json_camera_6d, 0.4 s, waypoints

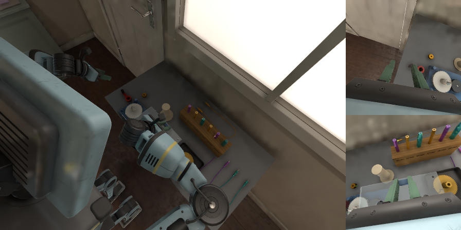R -31 48 700, 49 -5 87, 65 68 -34, 23. L -349 -206 812, 39 -3 92, 74 61 -29, 44. Base. Camera 1574, 2 -44 -90
{"right": {"position": [-0.031, 0.048, 0.700], "rotation": [0.572, -0.735, -0.364, 0.655, 0.677, -0.337], "gripper": 0.023}, "left": {"position": [-0.349, -0.206, 0.812], "rotation": [0.554, -0.791, -0.260, 0.737, 0.611, -0.289], "gripper": 0.044}, "base": [0.000, 0.000, 0.000]}

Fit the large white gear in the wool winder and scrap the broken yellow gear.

{"right": {"position": [-0.124, -0.032, 0.765], "rotation": [0.569, -0.739, -0.360, 0.660, 0.672, -0.335], "gripper": 0.000}, "left": {"position": [-0.349, -0.206, 0.812], "rotation": [0.554, -0.791, -0.261, 0.736, 0.611, -0.290], "gripper": 0.044}, "base": [0.000, 0.000, 0.000]}
